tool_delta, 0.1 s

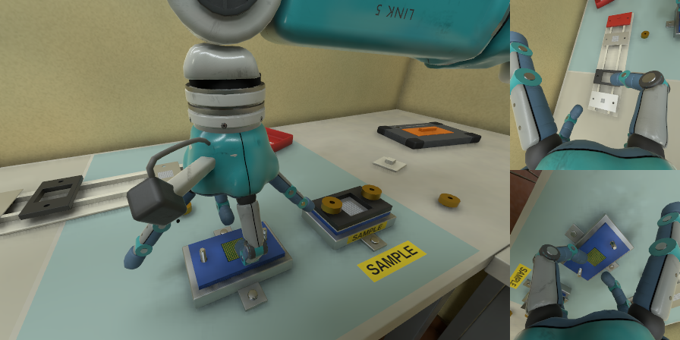R -22 178 176, 0 100 0, -42 0 91, 31, tips 0 -23 112, 96 0 109, 0 22 111, -95 0 110. L -376 29 222, 44 64 63, 90 -25 -37, 59, tips 0 36 117, 96 0 108, 0 -36 116, -96 0 108. Base. Head -6 29. Camera 220, 0 48 88, 100 0 0

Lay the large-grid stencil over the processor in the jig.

R498500487500500500501t500500500i500500500m500501500r498500498 L502506510500499497497t500498499i500500500m500502500r500500500 B500500500
